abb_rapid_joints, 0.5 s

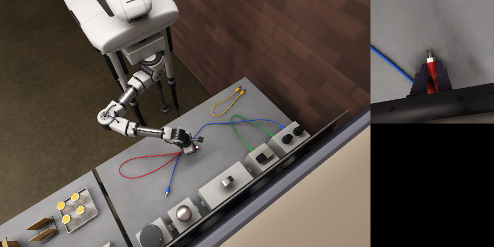R joints 74 87 -93 121 94 -71 -22, 671 -26 16, 12 32 -94, 93 -38 -1, 17. Torso joints 621. Base. Camera 1042 -269 1177, -40 22 -89, 55 83 -5
MoveAbsJ [74.0,87.4,-92.5,121.0,94.2,-70.7,-22.1], vmax, fine, tool0;
g_MoveTo 16.6;
Set_torso [620.6];
Set_base [0.0,0.0,0.0];

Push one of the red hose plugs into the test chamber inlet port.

MoveAbsJ [75.0,89.1,-88.4,121.2,97.8,-73.3,-22.1], vmax, fine, tool0;
g_MoveTo 0.0;
